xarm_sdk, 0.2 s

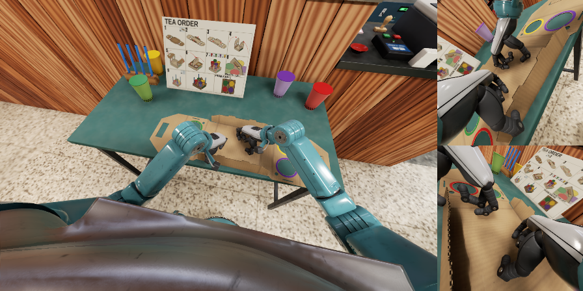R 475 -23 -1, -16 20 -97, 80 59 0, 28, tips 15 17 106, 16 77 107, 6 44 74. L 401 75 23, -9 4 -100, -91 41 9, 30, tips 16 -16 107, 16 -77 108, 6 -43 74. Base. Camera 146 13 533, 50 10 -86, 20 -98 0
right.set_servo_cartesian([474.7, -23.3, -1.4, -179.8, -14.9, 126.4])
right.set_gripper_position(247)
right.move_thumb(14.8, 17.4, 106.4)
right.move_index(16.3, 76.9, 107.2)
right.move_middle(5.8, 43.8, 73.9)
left.set_servo_cartesian([401.1, 74.6, 23.4, 174.6, 0.1, -114.0])
left.set_gripper_position(262)
left.move_thumb(16.0, -15.7, 107.2)
left.move_index(16.0, -77.0, 107.6)
left.move_middle(6.0, -43.5, 74.0)
base.move(0.0, 0.0, 0.0)

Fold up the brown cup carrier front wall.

right.set_servo_cartesian([473.0, -23.7, -7.3, -179.8, -15.1, 126.4])
right.set_gripper_position(262)
right.move_thumb(14.4, 15.2, 106.9)
right.move_index(15.8, 76.4, 107.0)
right.move_middle(5.8, 43.8, 74.8)
left.set_servo_cartesian([418.5, 74.4, 12.8, 166.0, 0.2, -114.0])
left.set_gripper_position(245)
left.move_thumb(15.9, -17.7, 106.2)
left.move_index(15.9, -76.9, 107.6)
left.move_middle(6.0, -44.2, 74.1)
